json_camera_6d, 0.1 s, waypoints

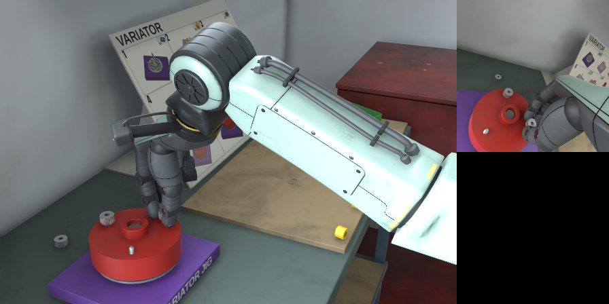R -85 79 726, 1 90 43, -44 -38 81, 10, tips 21 43 148, 31 71 149, 8 72 149, -13 48 72. Camera 1278, 0 -90 -43
{"arm": {"position": [-0.085, 0.079, 0.726], "rotation": [-0.896, 0.198, -0.398, -0.444, -0.383, 0.810], "gripper": 0.010, "thumb": [0.021, 0.043, 0.148], "index": [0.031, 0.071, 0.149], "middle": [0.008, 0.072, 0.149], "ring": [-0.013, 0.048, 0.072]}}

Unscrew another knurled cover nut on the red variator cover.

{"arm": {"position": [-0.085, 0.078, 0.726], "rotation": [-0.810, 0.253, -0.530, -0.587, -0.350, 0.730], "gripper": 0.000, "thumb": [0.021, 0.058, 0.143], "index": [0.029, 0.062, 0.147], "middle": [0.008, 0.064, 0.146], "ring": [-0.013, 0.049, 0.071]}}
